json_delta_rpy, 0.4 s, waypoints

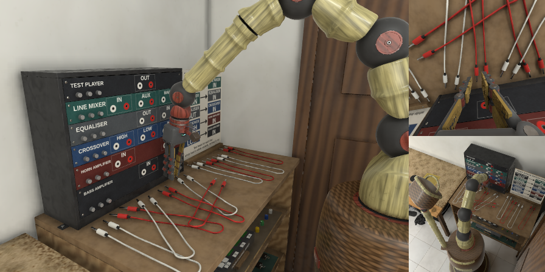R 669 -146 82, 17 -10 -98, 51 86 0, 25. Base. Camera 396 724 461, 18 -95 -27, -98 -18 0

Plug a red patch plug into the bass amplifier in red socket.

{"arm": {"position": {"x": -8.3, "y": 1.8, "z": -62.4}, "rotation": {"roll": 0.1, "pitch": 0.0, "yaw": -2.0}}, "base": {"forward": -0.1, "left": 0.1, "turn_left": 0.0}}
